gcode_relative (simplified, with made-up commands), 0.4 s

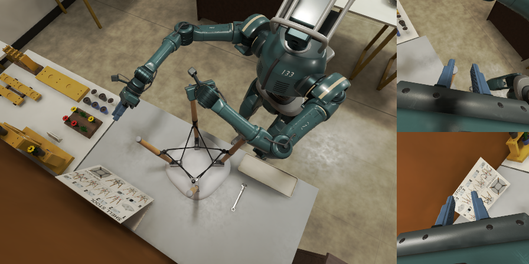R 768 -257 1217, 90 16 -41, -8 -86 -50, 33. L 424 -149 1252, -22 -73 -65, -95 30 -1, 33. Base. Camera 702 325 2003, -19 -36 -91, -81 59 -6

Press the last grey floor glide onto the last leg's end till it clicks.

T1 G91 G1 X2.2 Y-11.2 Z1.0 A1.8 B-0.3 C-1.0 S32.9
T2 G91 G1 X-17.1 Y11.4 Z37.3 A-4.0 B-0.2 C-2.0 S32.7
